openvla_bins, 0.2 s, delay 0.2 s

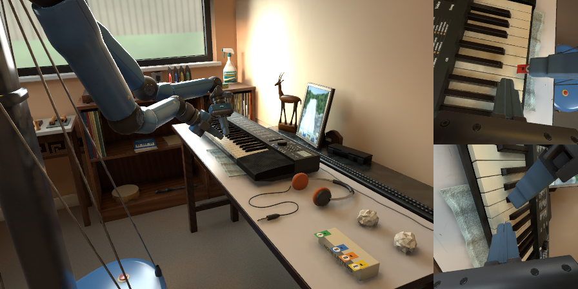R 11 -36 1220, 75 50 44, 57 -82 -5, 0. L 41 -55 1274, 24 94 -24, -94 16 -30, 0. Base. Camera 462, -5 -94 -33

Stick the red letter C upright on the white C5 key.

128 128 128 128 128 128 0 128 128 128 128 128 128 0 128 128 128
